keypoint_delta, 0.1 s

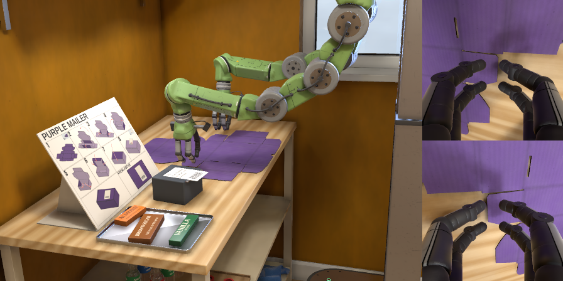R 22 614 2084, -7 97 -24, -31 -25 -92, 18, tips 18 -17 147, 18 17 146, -18 17 147, -18 -17 147. L -95 613 1728, 9 97 24, -31 25 -92, 18, tips 19 16 146, 18 -17 146, -18 -17 147, -18 17 146. Base. Camera 656, -1 31 95, 100 4 0

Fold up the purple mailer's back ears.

R500518501494495481505503514t500507497i500490496m500490496r500511496 L500521501505496515494505483t500493497i500510496m500511496r500490496 B500500500
